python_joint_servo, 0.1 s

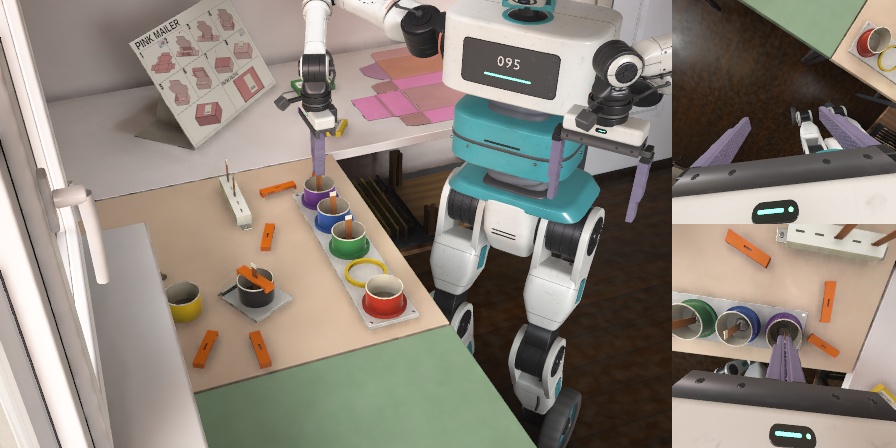R joints 62 107 -78 137 -97 73 70, 243 -408 99, 0 0 -100, -61 -79 0, 1. L joints -25 130 42 119 -54 81 -131, 358 257 298, 0 0 -100, 0 -100 0, 128. Torso joints 382. Base. Camera 1559 535 1079, -67 -46 -58, -55 84 -3
right.servo_j([1.077, 1.866, -1.370, 2.400, -1.685, 1.282, 1.218])
right.gripper.move(0.001)
left.servo_j([-0.428, 2.261, 0.727, 2.083, -0.943, 1.421, -2.285])
left.gripper.move(0.128)
torso.move(0.382)
base.move(0.000, 0.000, 0.000)

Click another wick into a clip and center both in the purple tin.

right.servo_j([1.054, 1.853, -1.398, 2.392, -1.726, 1.245, 1.232])
right.gripper.move(0.000)
